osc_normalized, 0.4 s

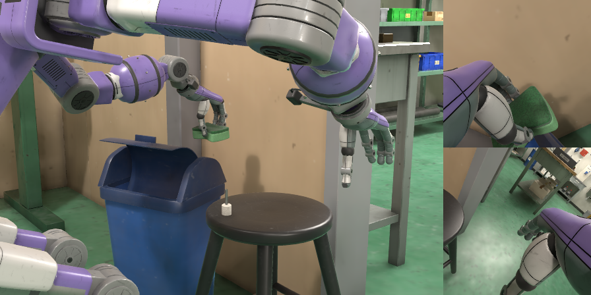R 595 -290 614, 16 4 -99, 95 25 17, 96, tips 15 -12 123, 21 106 124, 4 107 125, -13 107 122. L 737 362 574, 13 2 -99, -99 -5 -13, 40, tips 16 -14 125, 21 -69 126, 4 -69 126, -13 -69 122. Camera -204 -940 878, 58 78 -22, 80 -60 -1

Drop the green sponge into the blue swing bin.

[0.000, 0.000, 0.000, 0.000, 0.000, 0.000, -1.00, 0.000, 0.000, 0.000, 0.000, 0.000, 0.000, 0.000, 0.000, 0.000, 0.000, 0.000, 0.000, -0.083, 0.524, -0.118, -0.020, -0.050, 0.371, 0.49, 0.000, 0.000, 0.000, 0.000, 0.000, 0.000, 0.000, 0.000, 0.000, 0.000, 0.000, 0.000]
